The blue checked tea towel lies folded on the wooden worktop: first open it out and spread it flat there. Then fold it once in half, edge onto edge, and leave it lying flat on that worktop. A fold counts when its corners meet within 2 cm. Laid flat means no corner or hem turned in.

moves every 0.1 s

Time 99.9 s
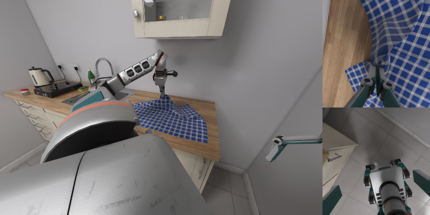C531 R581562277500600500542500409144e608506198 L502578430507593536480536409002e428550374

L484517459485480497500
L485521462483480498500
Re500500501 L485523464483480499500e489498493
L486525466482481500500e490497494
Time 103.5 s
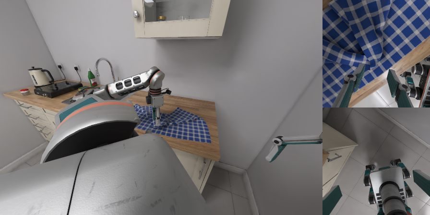C531 R581563277500600500542500409144e608506198 L493598383500600500535500406051e414557364

L499493503
hold
hold
hold
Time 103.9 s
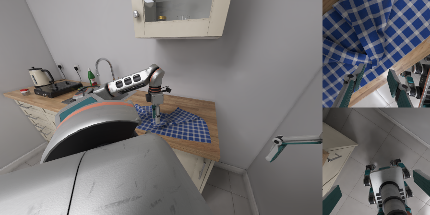C531 R581563277500600500542500409144e608506198 L493596384500600500535500406051e415556364

L505497507
L511495516501501499500
L520491529502503499500
L528488540504504498500
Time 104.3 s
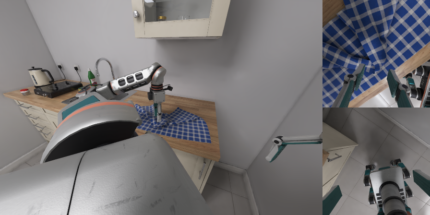C531 R581563277500600500542500409144e608506198 L496595389500600501534501406051e417554366

L534486549508505497500
L538487554511505496500
L540489556513506496500
L541492557513506496500
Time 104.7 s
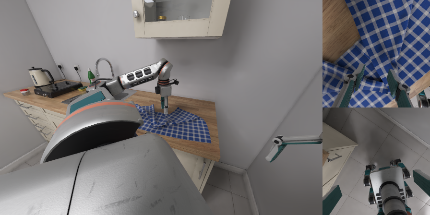C531 R581563277500600500542500409144e608506198 L507591405504599511528509405051e426550373

L542495558512506496500
L542498558511505497500
L542503558507505498500
L541507557502505500500
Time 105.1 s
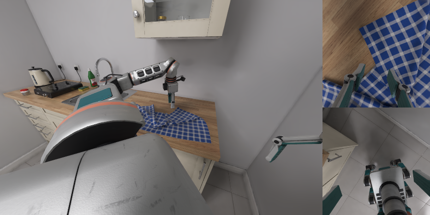C531 R581563277500600500542500409144e608506198 L518590421507598519524517404051e438546379

L538514555495506502500
Re500500500 L536519552490505504500e567484517
L533525548488505505500
L530527544488505505500
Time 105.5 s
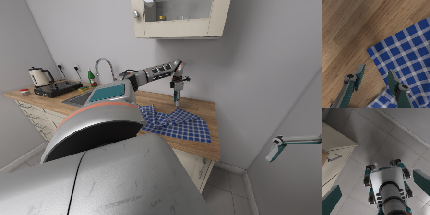C531 R581563277500600500542500409144e608506198 L530595437504599510518509402051e457542384

L525526537491504504500
L520523529493503503500
L513516519
L507509511
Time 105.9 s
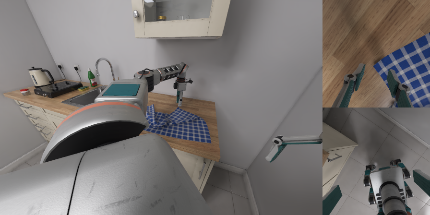C531 R581563277500600500542500409144e608506198 L537603448500600500514500401051e479540386

hold
hold
hold
hold
L499506496500501500500
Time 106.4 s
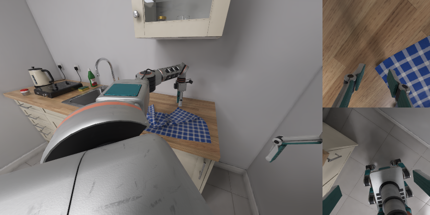C531 R581563277500600500542500409144e608506198 L537604449500600500514500401051e481541385

L498511493
L497516490
L497518491
L498517493
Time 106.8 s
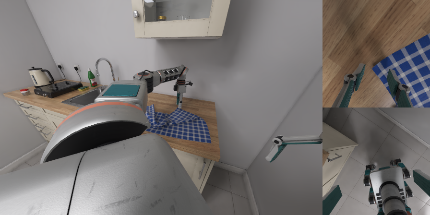C531 R581563277500600500542500409144e608506198 L537607446500600500513500401051e478542386

L499516495
L499515497
L499514498500500500487
L500510498
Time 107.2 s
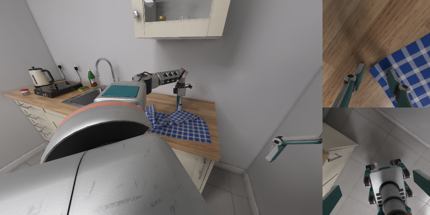C531 R581563277500600500542500409144e608506198 L536612445500600500513500401051e476544386

L501505496500500500474
L501502495
L501502494500500500477
L500502494
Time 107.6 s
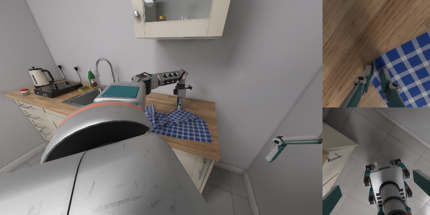C531 R581563277500600500542500409144e608506198 L537613444500600500513500401013e475545386

L501501494500500500494
L501501494500500500494
L501501495500500500495
L500501496
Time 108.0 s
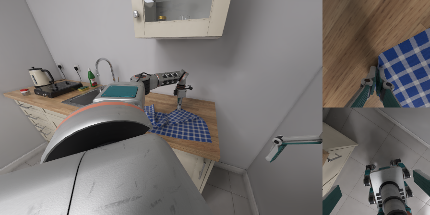C531 R581563277500600500542500409144e608506198 L537614442500600500513500401002e474545386

hold
hold
L500499499
L501494497
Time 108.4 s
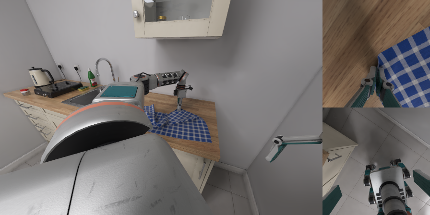C531 R581563277500600500542500409144e608506198 L537614441500600500513500401002e473545386

L501488494
L501483491
L501481490
L501486493
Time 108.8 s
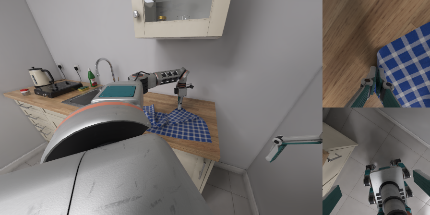C531 R581563277500600500542500409144e608506198 L537609439500600500513500401002e471543386

hold
hold
hold
hold
L501492494502499499500
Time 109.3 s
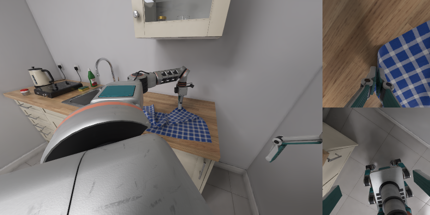C531 R581563277500600500542500409144e608506198 L537608438500600500513500401002e471543386

L504483488504497498500
L507470478508495496500
L509461471512494494500
L509457468515493491500
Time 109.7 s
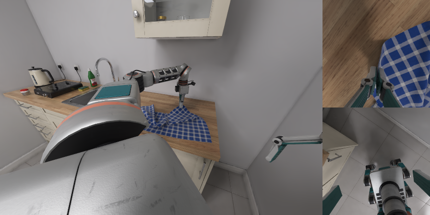C531 R581563277500600500542500409144e608506198 L539601433503600507517507402002e464542385

L509457467518493489500
L510459466517493488500
L511461464515493488500
L514463458509493489500
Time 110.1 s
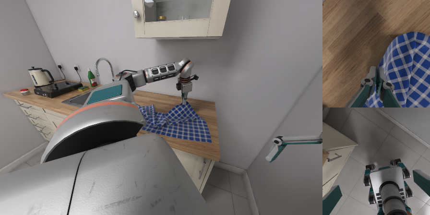C531 R581563277500600500542500409144e608506198 L542589424512596524524521405002e454542384

L517465451502492491500
L521473444495491495500
L524482440490491498500
L525497438487490501500e532488504
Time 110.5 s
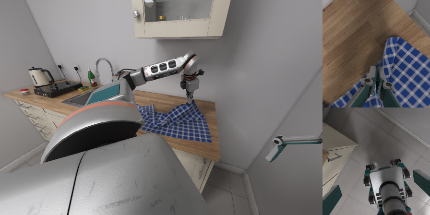C531 R581563277500600500542500409144e608506198 L548578407518594528536520409002e455540384

L524510438486490503500e534490504
L522524441484490506500e537492503
L521533444483490509500e540499504
L520541449483490510500e540503502
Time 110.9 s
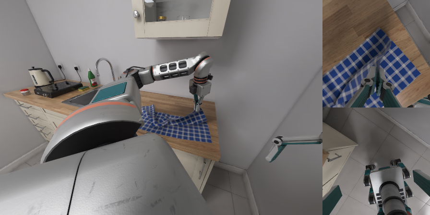C531 R581563277500600500542500409144e608506198 L555582391513598516544509411002e466538385

L518544454486491510500
L514540463489492508500
L510533471492494506500
L506521483
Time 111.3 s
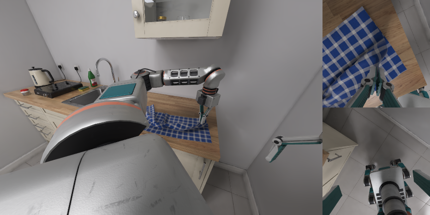C531 R581563277500600500542500409144e608506198 L561596376501600502552501415002e477540386

L503511491
hold
hold
hold
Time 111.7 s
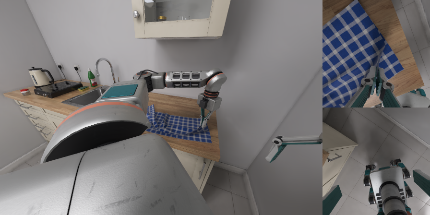C531 R581563277500600500542500409144e608506198 L561599374500600499553500415002e479541386

hold
L502506496
L504512491
L507518486
L508522483
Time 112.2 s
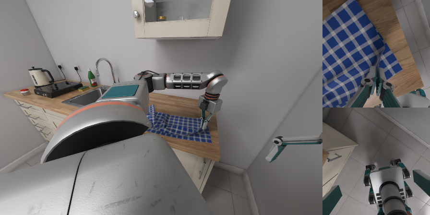C531 R581563277500600500542500409144e609506198 L562601372500600500553500415002e480542386

L509524482
L508524482
L508522483
L507519485501500499530
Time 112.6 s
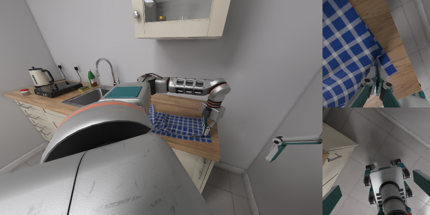C531 R581563277500600500542500409144e608506198 L565609366499600500553500415002e483545385

L506514488
L505508491
L504504492500500500500
L505503491
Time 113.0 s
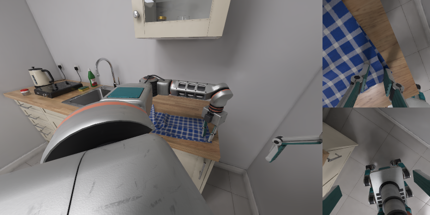C531 R581563277500600500542500409144e608506198 L567612363500600501553500415032e486547385

L509502486
L513501479
L516500475
L516500474
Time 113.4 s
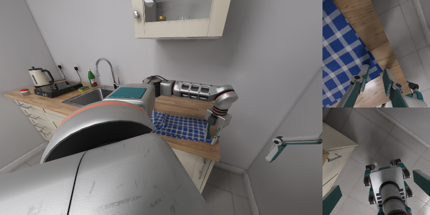C531 R581563277500600500542500409144e608506198 L570613359500600500553500415032e490547384

L515499476
L513496480
L509487486
L505478493500500500505
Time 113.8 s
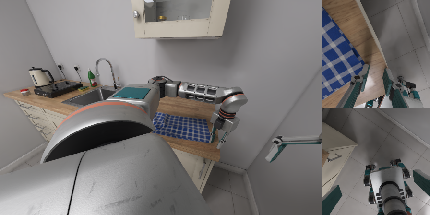C531 R581563277500600500542500409144e608506198 L574612351500600500553501415032e497547383

L500474499
L497475504499500500514
L495476508
L494474511500500500504
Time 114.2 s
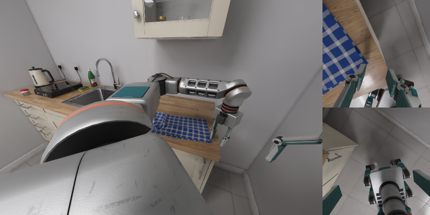C531 R581563277500600500542500409144e608506198 L574605351500600500553500415046e496543383

L494476511500500500500
L494479508
L496487505
L498493503
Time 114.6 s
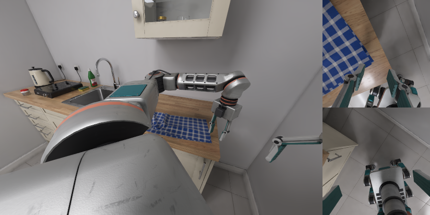C531 R581563277500600500542500409144e609506198 L572597354500600500553500415050e494540384

hold
hold
hold
L493498507501496499500
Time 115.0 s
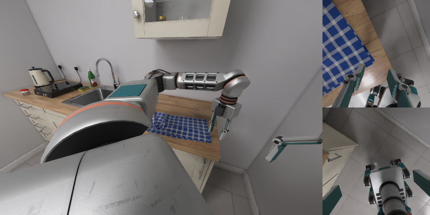C531 R581563277500600500542500409144e608506198 L572596354500600500554500416050e494540383

L485496516502491498500
L475493527503484496500
L467491535503479495500
L462490541503476494500
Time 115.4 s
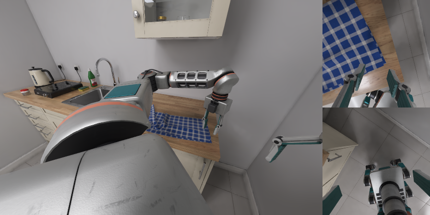C531 R581563277500600500542500409144e608506198 L566595361503600503564500423050e485540385

L460490543503475494500
L459491545503474495500
L458493545502474497500
L458495546501474498500
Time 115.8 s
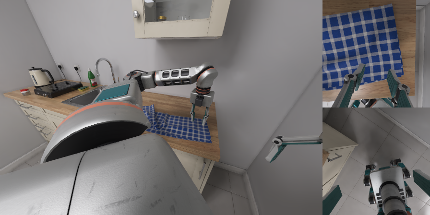C531 R581563277500600500542500409144e609506198 L554592374508599507582497443050e467542386

L458496547501474499500
L458497547501474498500
L458497546501474498500
L457498546502473498500
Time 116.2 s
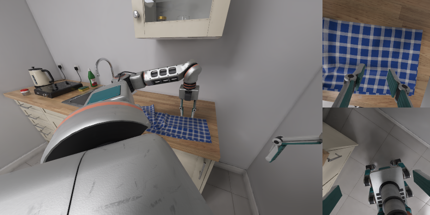C531 R581563277500600500542500409144e609506198 L539591390508599510596495471050e453543384

L457499546503473498500
L458499546504473498500
L458499546504474497500
L458499546504474497500
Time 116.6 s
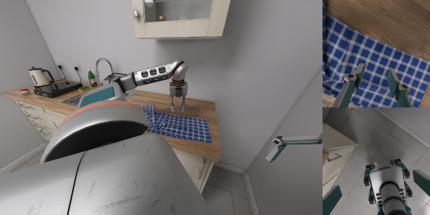C531 R581563277500600500542500409144e608506198 L526590404507599515600493500050e442545380

L458499546504474496500
L458499546504474496500e474506490
L458499546504474496500e476507490
L458499546504474496500e478507490
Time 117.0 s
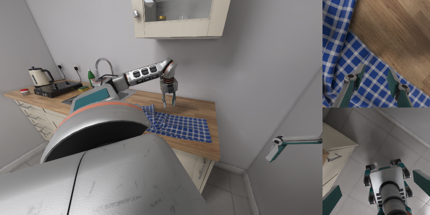C531 R581562277500600500542500409144e608506198 L513589418506598521596488526050e433546376

L458500546504474495500e481506491
L459503546502474496500e485504492
L459506546499474496500e491503496
L461509545496475497500e499501500
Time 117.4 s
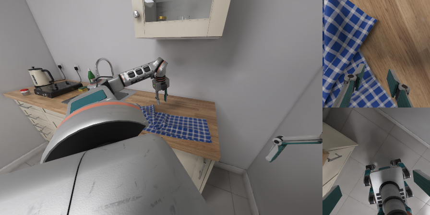C531 R581563277500600500542500409144e608506198 L500591433505597523584483552050e428548374

L462512544492476498500e506500504
L464514541489477499500
L466515540487478500500
L467518540487478500500
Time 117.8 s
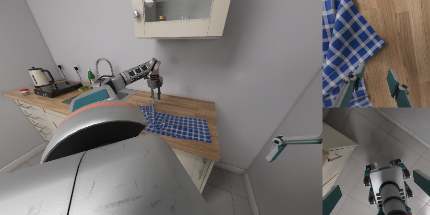C531 R581563277500600500542500409144e609506198 L490594444502599514570488570050e431547376

L467519540488478500500
L470518535490480500500
L475515528493483501500
L484509518496489501500
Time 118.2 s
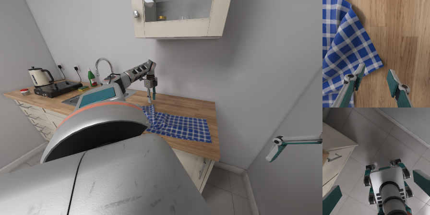C531 R581563277500600500542500409144e608506198 L480600456501600501552499586050e441545380

hold
hold
hold
hold
hold
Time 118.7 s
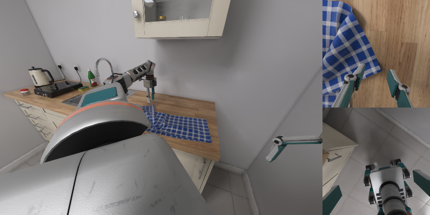C531 R581563277500600500542500409144e608506198 L478601457500600500549500587050e444545381

L499502499500507500460
L497503498500513500460
L495504498500520500460
L494505497500523499500
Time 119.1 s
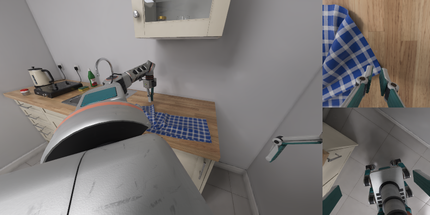C531 R581563277500600500542500409144e608506198 L478601457500600500555500583017e443545381

L494505497500525499500
L494505496500525499500
L494505496501526500500
L494505496501526500500
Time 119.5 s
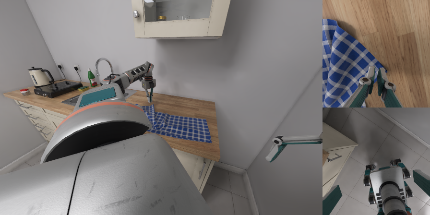C531 R581563277500600500542500409144e608506198 L476603456501600500577499564008e440546380

L494505497501526500500
L494505497500526499500
L494505497500526499500
L493506496500525499500
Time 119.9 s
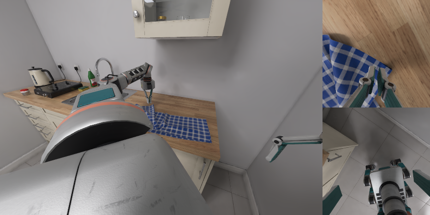C531 R581563277500600500542500409144e608506198 L474605455501600501592499540008e437546378

L494507496500524499500
L495509497500522500500
L496514498500516500500
L498519499
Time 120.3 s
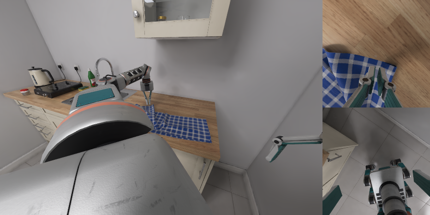C531 R581563277500600500542500409144e608506198 L472607454502600500598498519008e435546378

L498520499500504500500
L500519500500501500511
L503513500
L506507501500500500523
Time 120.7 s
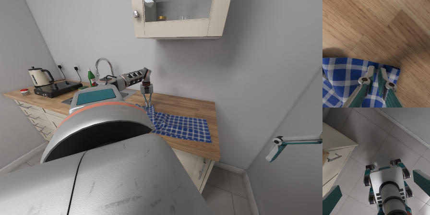C531 R581563277500600500542500409144e608506198 L472613454502600500599498513018e435547377

L508502501
L508502501500500500511
L509502502
L509502502500500500512
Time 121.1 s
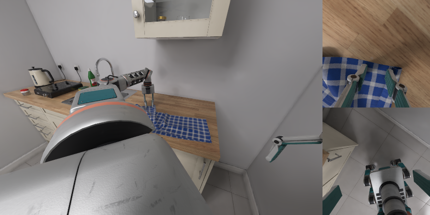C531 R581563277500600500542500409144e608506198 L474613454502600500599498513042e436547378

L510502502
L510502502500500500512
L510503501
L509503501500500500512
